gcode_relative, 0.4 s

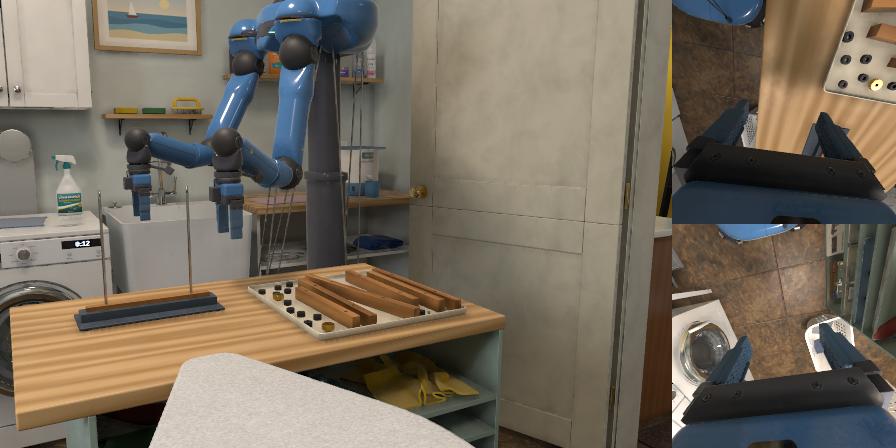R 530 46 981, 0 0 -100, 0 100 0, 94. L 393 461 981, 0 0 -100, 0 100 0, 94. Base. Camera 878 1934 1245, -47 -87 -16, -88 47 0

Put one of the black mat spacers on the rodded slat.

M100 (base) 56.8 10.4 6.4
